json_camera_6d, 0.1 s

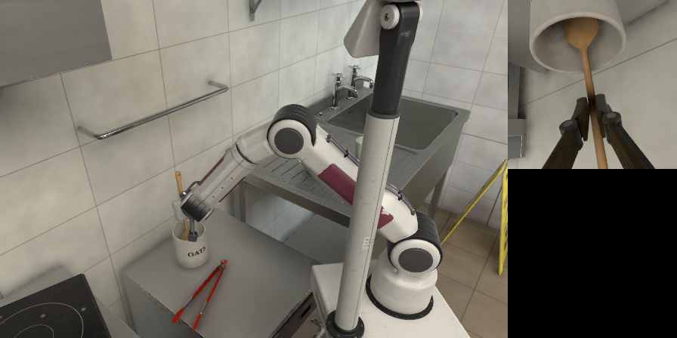R -231 135 1271, -30 15 94, -92 22 -33, 11. Camera 958, -1 -86 -52
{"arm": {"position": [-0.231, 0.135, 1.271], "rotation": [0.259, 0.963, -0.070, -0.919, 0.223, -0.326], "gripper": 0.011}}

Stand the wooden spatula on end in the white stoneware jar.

{"arm": {"position": [-0.232, 0.144, 1.281], "rotation": [0.257, 0.964, -0.064, -0.919, 0.224, -0.324], "gripper": 0.000}}
